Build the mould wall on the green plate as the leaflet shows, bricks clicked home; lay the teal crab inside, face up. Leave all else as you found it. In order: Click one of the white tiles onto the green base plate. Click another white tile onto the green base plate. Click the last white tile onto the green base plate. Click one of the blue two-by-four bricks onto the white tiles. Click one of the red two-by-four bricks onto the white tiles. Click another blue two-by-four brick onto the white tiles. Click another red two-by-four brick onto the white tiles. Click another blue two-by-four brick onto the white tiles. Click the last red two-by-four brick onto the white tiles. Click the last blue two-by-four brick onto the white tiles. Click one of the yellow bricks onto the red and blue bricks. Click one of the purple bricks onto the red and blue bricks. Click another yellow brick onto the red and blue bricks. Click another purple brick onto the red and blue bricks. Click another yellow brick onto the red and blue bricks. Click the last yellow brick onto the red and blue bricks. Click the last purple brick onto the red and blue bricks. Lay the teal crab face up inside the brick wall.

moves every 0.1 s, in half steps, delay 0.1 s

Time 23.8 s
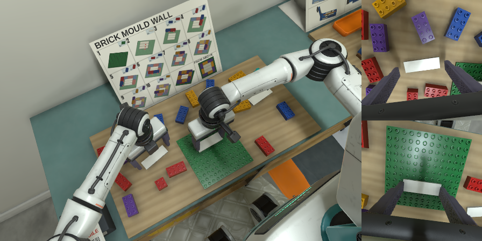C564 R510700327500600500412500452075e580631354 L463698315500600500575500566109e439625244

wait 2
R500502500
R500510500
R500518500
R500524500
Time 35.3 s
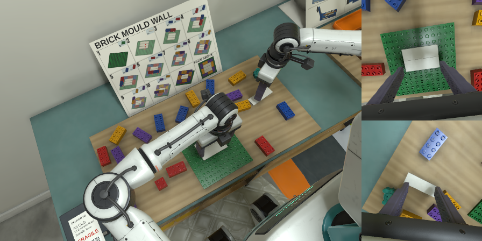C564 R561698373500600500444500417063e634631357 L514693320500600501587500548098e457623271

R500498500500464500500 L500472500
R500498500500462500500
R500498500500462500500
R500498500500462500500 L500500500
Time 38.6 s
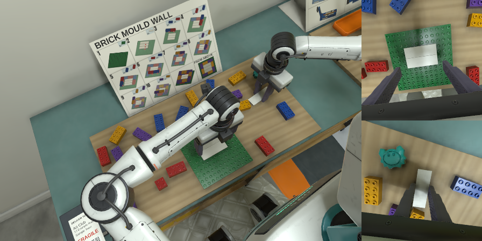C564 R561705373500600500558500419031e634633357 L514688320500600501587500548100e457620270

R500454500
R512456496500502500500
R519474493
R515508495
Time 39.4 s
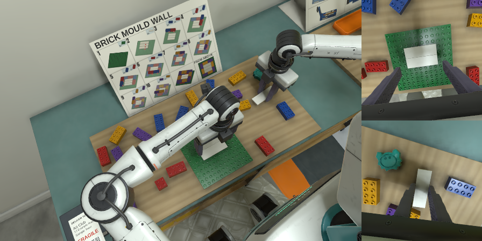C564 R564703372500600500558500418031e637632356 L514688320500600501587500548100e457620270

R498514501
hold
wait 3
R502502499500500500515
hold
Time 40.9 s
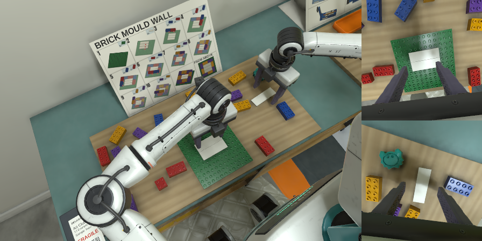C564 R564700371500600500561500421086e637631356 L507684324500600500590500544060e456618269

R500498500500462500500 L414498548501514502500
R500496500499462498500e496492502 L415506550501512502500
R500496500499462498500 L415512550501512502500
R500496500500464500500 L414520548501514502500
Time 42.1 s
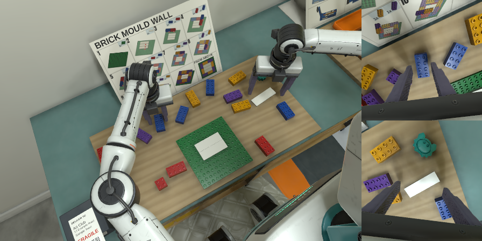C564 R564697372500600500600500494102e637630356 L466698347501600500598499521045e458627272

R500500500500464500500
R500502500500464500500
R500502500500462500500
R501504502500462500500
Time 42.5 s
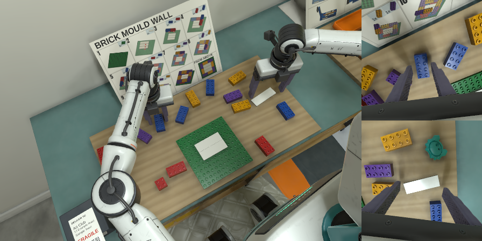C564 R564697371500600500597500523102e637630356 L466698347500600500598500520045e458627273

R500504500500464500500
R500504500500464500500
R500502500500466500500
R500502500500478500500
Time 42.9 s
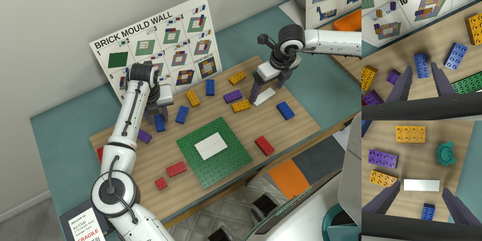C564 R564698372500600500587500549102e637630356 L466698347500600500598500520045e458627273

hold
hold
hold
R500516500500502500500
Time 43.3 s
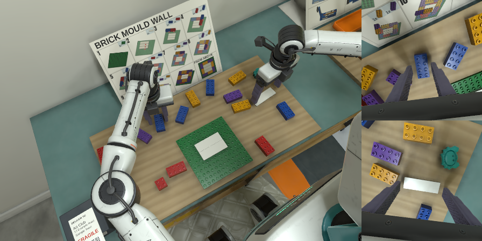C564 R564698372500600500582500558102e637631356 L466698347500600500598500520045e458627273

R500532500
R500534500
R498526501
R498514501
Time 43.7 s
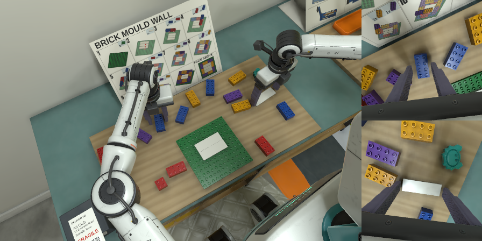C564 R564704372500600500582500557102e637632356 L466698347500600500598500520045e458627273

hold
hold
R502500499500502500460
R502500499500502500460
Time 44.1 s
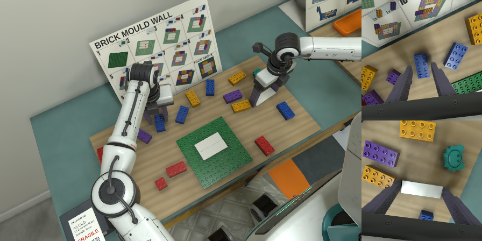C564 R564705372500600500582500557102e637633356 L466698347500600500598500520045e458627273

R500500500500500500460
R500500500500500500460
R500496500500500500490
R500478500500500500490
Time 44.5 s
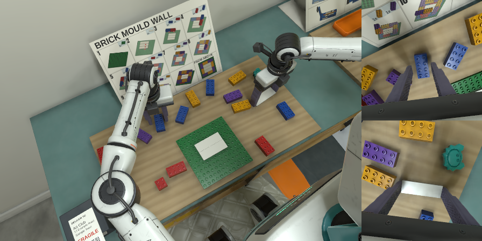C564 R564705372500600500583500556095e637633356 L466698347500600500598500520045e458627273

R496458496500500500490
R478448475e486474507
R462450452499502498500
R449464434499504498500
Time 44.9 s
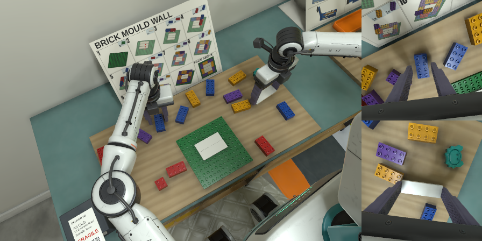C564 R561697368500600500583500556095e636630356 L466698347500600500598500520045e458627273

R441478424 L500500500
R441488422500502500500
R438492422500504500500
R437496420498504501500
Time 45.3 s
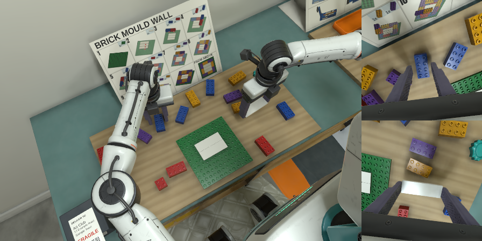C564 R548692352501600501584499554095e624628359 L466698347500600500598500520045e458627273

R437500420
R438504422498502501500
R438506422499504503500e417498495
R438510422499504503500e419496490 Le498506501
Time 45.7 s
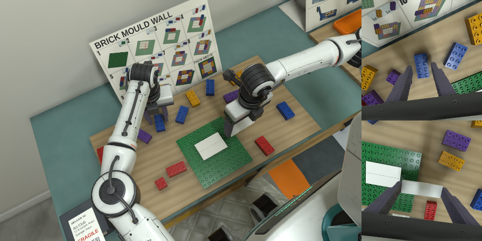C564 R535692334501600500585499552095e607628360 L466698347500600500598500520045e458627273

R440514421498504501500
R445522427500504500500
R449526434
R462532452
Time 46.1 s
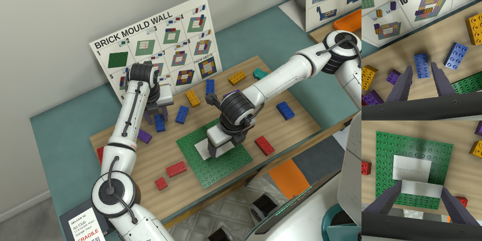C564 R522696318501600500587499549095e588628357 L466698347500600500598500520045e458628273

R478530473498502501500
R490518489
R498506496
hold
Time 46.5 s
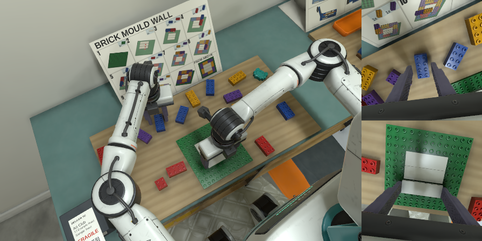C564 R518701313500600500588500548095e580631354 L466698347500600500598500520045e458628273

hold
R503506501
R503510501
R503510501
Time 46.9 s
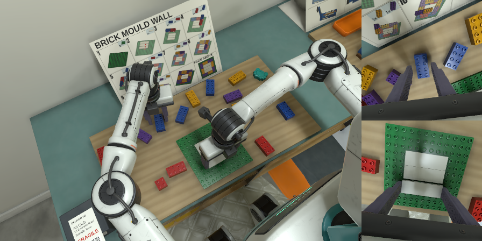C564 R518702313500600500588500548095e581632354 L466698347500600500598500520045e458628273

R499508503
R496504502
R496502500
R498502501
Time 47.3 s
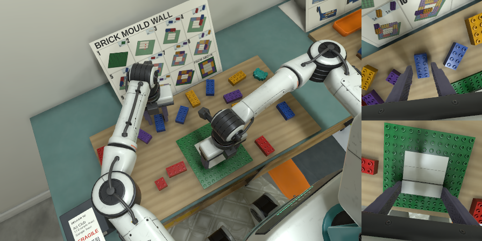C564 R518703313500600500588500548095e581632354 L466698347500600500598500520045e458628273

R501504502
R503506501
R503508501
R503510501
hold
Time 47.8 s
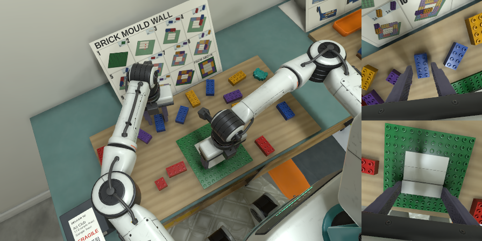C564 R518703313500600500587500548095e581632354 L466698347500600500598500520045e458628272

hold
R503502501
R503498501
R503496501
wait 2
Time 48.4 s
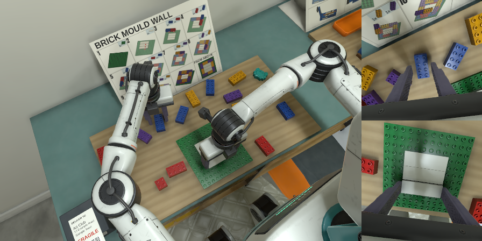C564 R518702313500600500588500548095e581632354 L466698347500600500598500520045e458628273

hold
R498504501
R499506503
R498504501
R497502499
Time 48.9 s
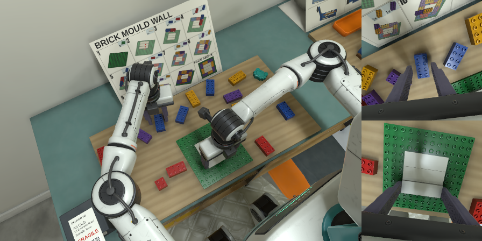C564 R518703313500600500587500549095e581632354 L466698347500600500598500520045e458628273

hold
R502502499
R502506499
R502508499
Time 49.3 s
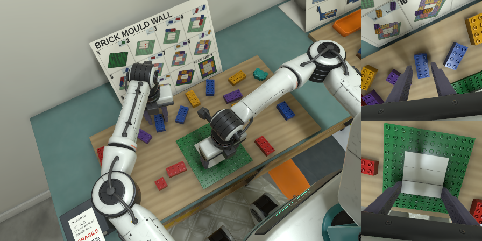C564 R518703313500600500588500548095e581632354 L466698347500600500598500520045e458628273

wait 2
R502506499
R502504499500500500510
R502502499500500500508
hold
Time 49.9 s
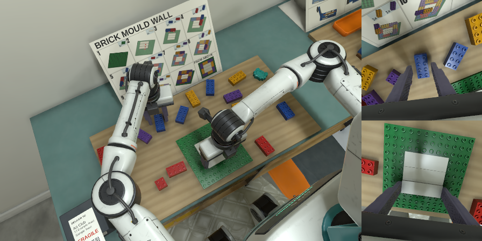C564 R518703313500600500587500548095e581632354 L466698347500600500598500520045e458628272

hold
R500500500
R500488500
R500478500500500500460
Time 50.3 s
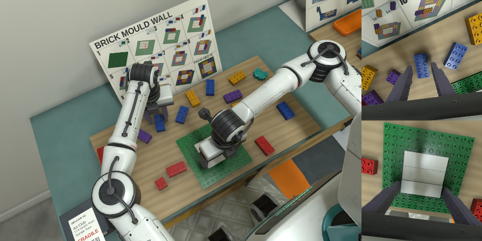C564 R518703313500600500587500548103e581632354 L466698347500600500598500520045e458628273

R500482500
R500494500
hold
hold
R498510501
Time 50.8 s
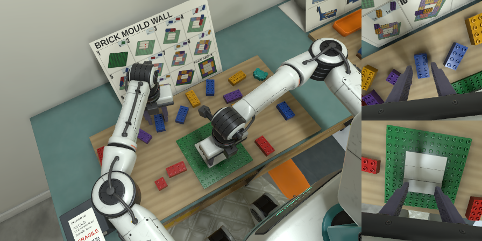C564 R518700313500600500587500548063e581631354 L466698347500600500598500520045e458628273

R498518501
R500524500
R500528500
R500538500
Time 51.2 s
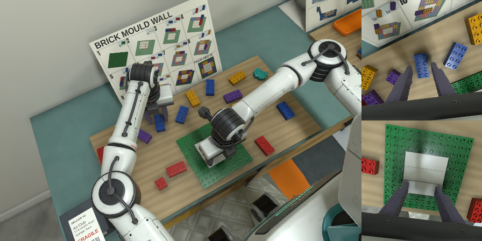C564 R518702313500600500588500548063e581632354 L466698347500600500598500520045e458628273

R500544500
R500540500
hold
hold
L499514503
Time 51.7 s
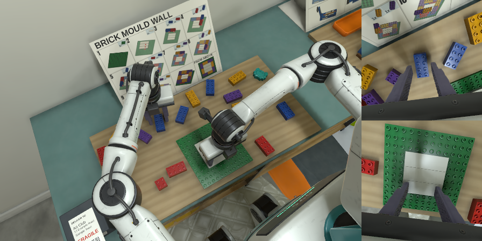C564 R518703313500600501588500548063e580632354 L467698347500600500598500520045e458628273

L499524503
L498526501
L496520502
L496512502
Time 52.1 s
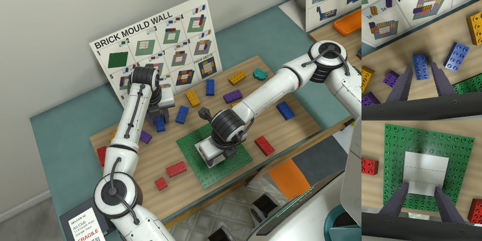C564 R518703313500600500588500548063e580632354 L467702347500600500598500520045e458630273

hold
hold
L497504504500500500460
L497504504500500500460
L498502501500500500460
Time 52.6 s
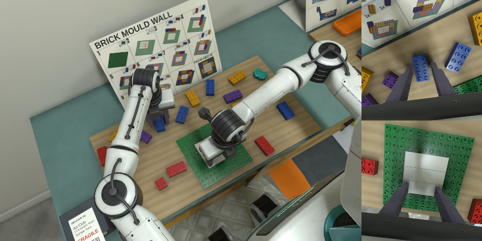C564 R518703313500600500588500548063e580632354 L467703347500600500598500520045e458631273

L498502501
L496502502499500498465
hold
R500536500 L499500503
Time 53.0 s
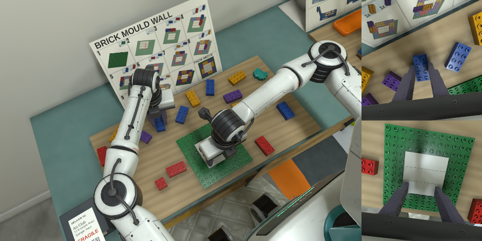C564 R518703313500600500588500548063e580632354 L467703347500600500598500520030e458631272

R500518500 L499482503
R503496501499500498483 L499462503500502500500
R513476507 L505460497500514500500
R526458516 L517466489500528500500e493476490
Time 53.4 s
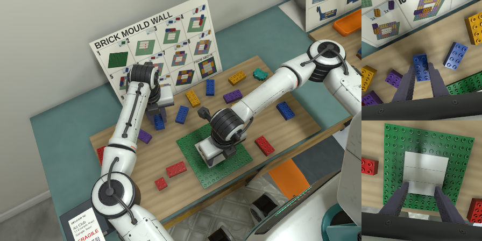C564 R518702313501600500588499548063e580632354 L467698347500600500598500518030e458629272

R551458530501502502500 L525478483500534500500
R574466545500504500500e590476528 L527488482500534500500
R585474553 L529494481499534498500
R591482555500502500500 L530496480498536501500
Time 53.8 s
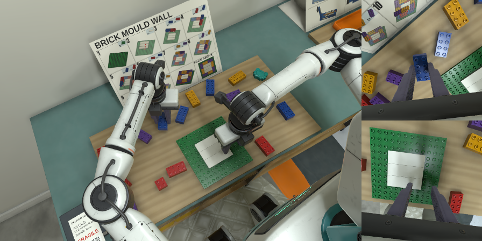C564 R531693321500600500588500547046e593628358 L472693344500600501600500493030e456625270

R593490556499502498500 L529500481498536501500
R593494556499504498500 L529496483500536500500
R591498555 L531498482499534498500
R591502555501502497500 L530500480499534498500
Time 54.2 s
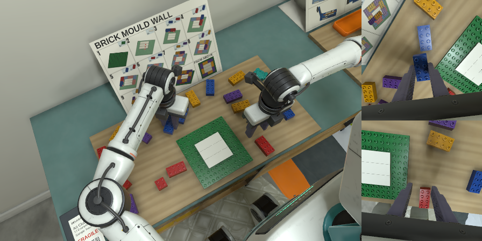C564 R551691333499600499589501545046e618627360 L479692339500600500594500467030e454624268

R592506557501504497500 L530502480500536500500
R591510555 L530502480500536500500
R587516552 L530504480499534498500
R581522549502502499500 L530506480497534499500
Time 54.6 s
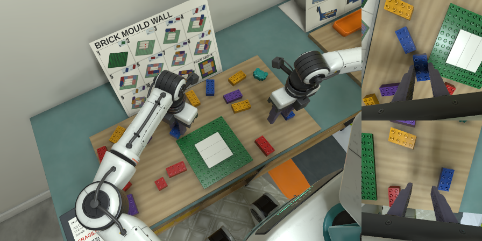C564 R570692345500600500590501543046e643628354 L485692335500600501582500443030e453625267

R559528537502504499500 L530506480498536501500
R539530523 L531508482500536500500
R516520510 L528512484500534500500
R504508503 L525516483499534498500
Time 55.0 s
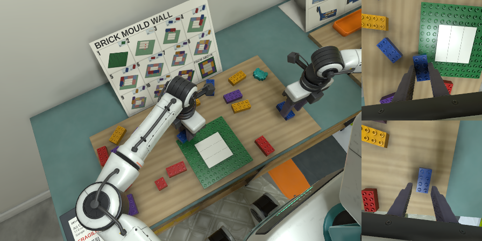C564 R582698352500600500591500542046e657630346 L492694331500600500564500423030e453626267

L519522488499528498500
R500500500 L510526493500520500500
L505518497500510500500
hold
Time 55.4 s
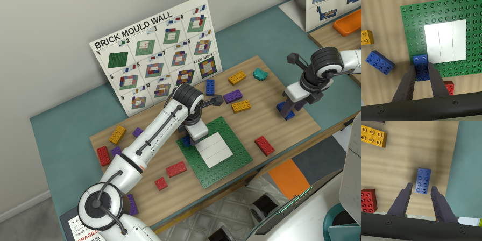C564 R582698352500600500591500542046e657630345 L495699329500600500549500413030e453628267

hold
hold
L500504500
L499508498
L501510497
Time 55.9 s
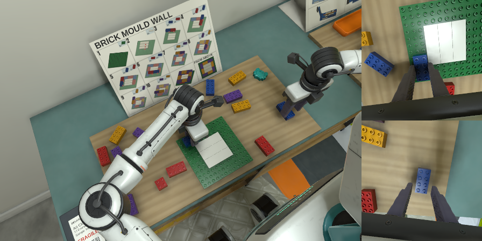C564 R582698352500600500591500542046e657630345 L495699329500600500548500413030e453629267

L501508497
L498504496
L497504495
L498504496500500500500
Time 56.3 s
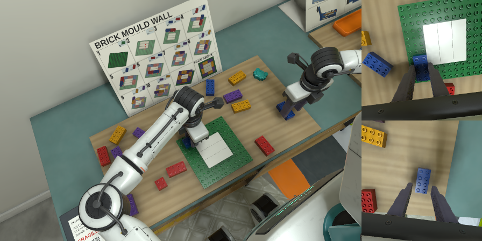C564 R582698352500600500591500542046e657630345 L495700328500600500548500412030e453629267

L500506500
L501520502
L501534502
L500536500
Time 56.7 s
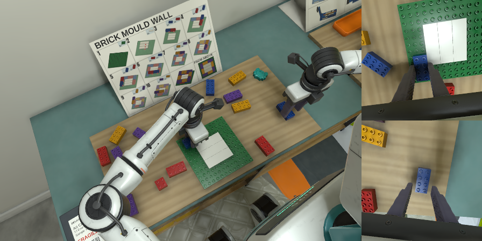C564 R582698352500600501591500542046e657630345 L495701328500600500548500413030e453630266

hold
hold
hold
L500516500
L500502500
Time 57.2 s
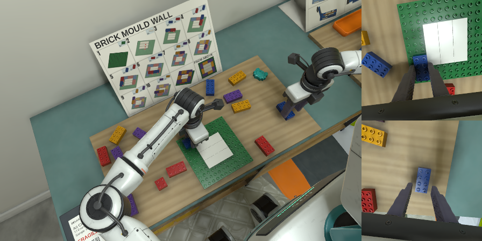C564 R582698352500600501591500542046e657630345 L495701328500600500548500413030e453630267

L501500502
L501498502500500500515
hold
hold
